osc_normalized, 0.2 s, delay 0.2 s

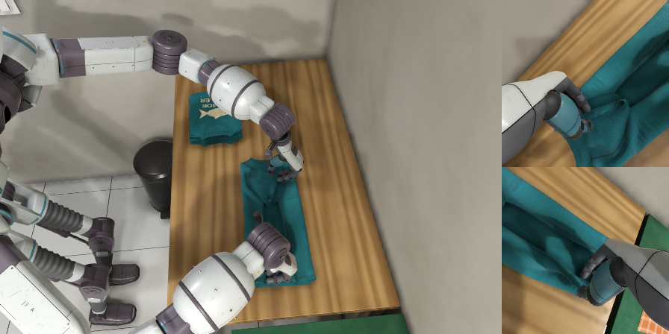R 726 -268 43, -49 0 -87, 87 -1 -49, 18, tips 22 40 153, 30 79 156, 6 77 154. L 804 80 48, -44 10 -89, -87 19 45, 18, tips 21 -40 152, 30 -78 155, 6 -79 154. Base. Camera 684 -688 1181, 2 58 -81, 100 -9 -3

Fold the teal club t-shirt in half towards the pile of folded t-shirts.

[0.049, -0.002, -0.014, 0.005, -0.210, 0.000, 0.46, 0.000, 0.007, -0.001, -0.001, -0.010, -0.006, -0.001, -0.007, 0.000, 0.037, -0.005, -0.011, -0.037, -0.172, -0.008, 0.46, 0.000, 0.000, 0.000, -0.002, 0.006, 0.001, 0.000, 0.000, 0.000, 0.000, 0.000, 0.000]
